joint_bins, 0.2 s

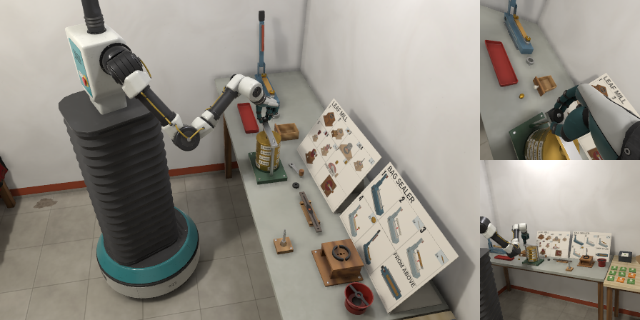R joints 21 28 104 32 -85 -1, 519 -349 221, 0 0 -100, 99 16 0, 27, tips 15 25 124, 24 67 125, 6 66 126, -10 40 66, -21 39 59. Torso joints 429. Base. Camera -393 -1488 1215, 43 63 -65, 82 -57 0

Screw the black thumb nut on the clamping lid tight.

131 96 125 49 116 185 23 129 134 126 127 125 127 128 126 127 128 128 126 129 128 126 128 128 128 128
